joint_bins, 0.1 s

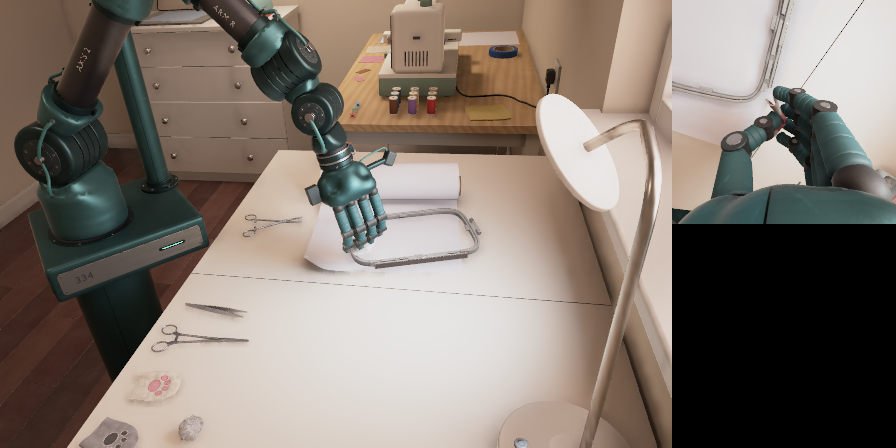R joints -44 35 110 4 20 49, 463 399 90, 23 14 -96, 97 -14 21, 0, tips 0 -12 144, 35 -4 145, 12 3 148, -12 4 147, -35 -4 145. Camera 1150 -55 634, -73 43 -53, 54 84 -7

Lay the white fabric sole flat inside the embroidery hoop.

121 135 113 128 144 126 0 128 128 128 128 128 128 128 128 128 128 128 128 128 128 128
